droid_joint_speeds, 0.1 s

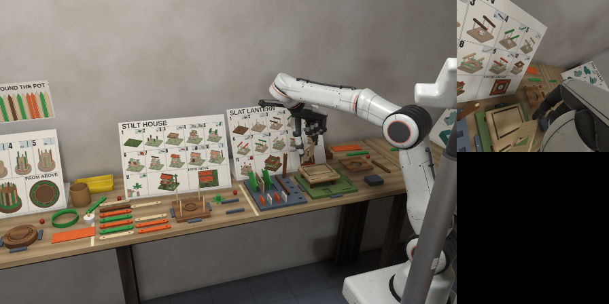R joints -28 17 77 -76 115 40, 592 126 200, -20 -14 -97, 58 -81 0, 58, tips 21 12 177, 21 119 178, 9 64 89, -14 60 79, -31 60 72. Torso joints 312. Base. Camera -592 793 871, 85 -25 -46, -29 -96 -1

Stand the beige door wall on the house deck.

[0.17, 0.19, -0.16, -0.20, 0.49, 0.12, 0.68, 0.000, 0.000, 0.000, 0.000, 0.000, 0.000, 0.000, 0.000, 0.000, 0.000, 0.000, 0.000, 0.000, 0.000, 0.000, 0.000, 0.000, 0.000, 0.00]
